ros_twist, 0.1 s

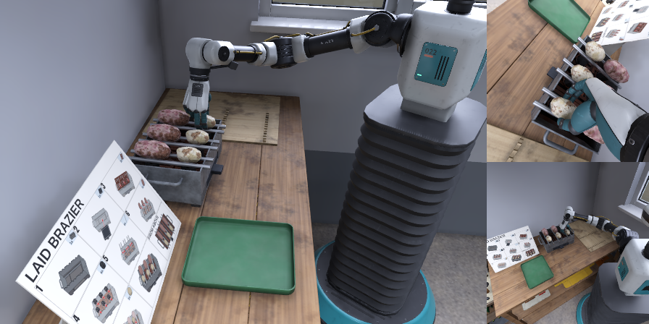R 395 -570 960, -31 -18 -93, 82 46 -36, 40, tips 15 19 125, 24 74 125, 6 74 125, -10 42 56, -22 42 51. Base. Camera 1204 199 1561, -66 -49 -57, -62 79 3

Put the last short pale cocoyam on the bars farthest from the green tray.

twist: {linear: {x: 0.000, y: 0.000, z: 0.000}, angular: {x: 0.00, y: 0.00, z: 0.00}}
gripper: {position: 0.026}
thumb: {thumb_x: 0.000, thumb_y: -0.045, thumb_z: 0.005}
index: {index_x: 0.005, index_y: 0.026, index_z: 0.001}
middle: {middle_x: 0.000, middle_y: 0.025, middle_z: 0.005}
ring: {ring_x: 0.000, ring_y: 0.000, ring_z: 0.000}
little: {little_x: 0.000, little_y: 0.000, little_z: 0.000}
cmd_vel: {linear: {x: 0.000, y: 0.000}, angular: {z: 0.00}}
